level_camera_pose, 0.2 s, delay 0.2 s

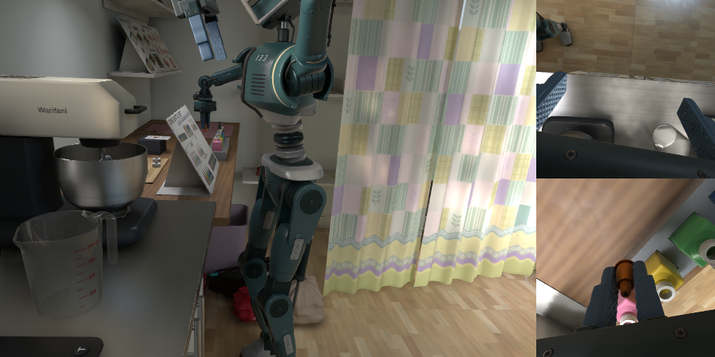R -291 327 1871, -1 100 -1, 57 1 82, 17. L -102 -5 769, 32 95 -3, -8 0 -100, 110. Base. Camera 1321, 1 30 96, 100 -5 0
R427582718499600499557501582017 L474499442532595497492500400110 B500500500

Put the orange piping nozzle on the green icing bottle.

R441581732499600499557501582008
